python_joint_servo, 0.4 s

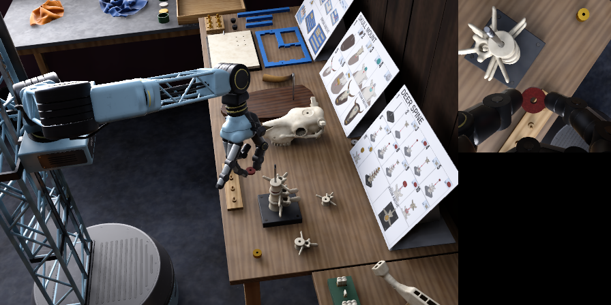R joints 70 62 80 115 96 -77 12, 648 -244 1022, 9 -29 -95, -86 -50 7, 23, tips 0 -25 177, 30 125 157, 0 21 179, -30 -25 119. Torso joints 553. Base. Camera 535 -1292 2041, 4 74 -67, 99 -12 -8
arm.servo_j([1.225, 1.079, 1.401, 2.000, 1.673, -1.352, 0.210])
arm.gripper.move(0.023)
arm.move_thumb(0.000, -0.025, 0.177)
arm.move_index(0.030, 0.125, 0.157)
arm.move_middle(0.000, 0.021, 0.179)
arm.move_ring(-0.030, -0.025, 0.119)
torso.move(0.553)
base.move(0.000, 0.000, 0.000)

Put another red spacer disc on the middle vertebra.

arm.servo_j([1.243, 1.073, 1.474, 1.891, 1.700, -1.351, -0.133])
arm.gripper.move(0.008)
arm.move_thumb(0.000, -0.021, 0.176)
arm.move_index(0.030, 0.128, 0.154)
arm.move_middle(0.000, 0.013, 0.176)
arm.move_ring(-0.030, -0.025, 0.120)
